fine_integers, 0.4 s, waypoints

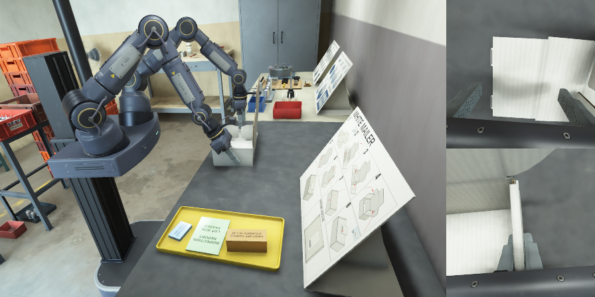R 533 -83 29, 52 -4 -86, -9 -100 0, 9. L 547 267 45, 0 -4 -100, -9 -100 4, 110. Base. Camera 609 -971 541, -12 88 -46, 99 9 -9
53339,-8258,2918,30047,-1294,8374,925,54711,26696,4478,30986,-1340,59,11000,0,0,0

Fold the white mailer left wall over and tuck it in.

53689,-8225,2141,29982,-1259,8681,879,54804,26705,3919,30977,-1409,76,11000,-4,0,-1
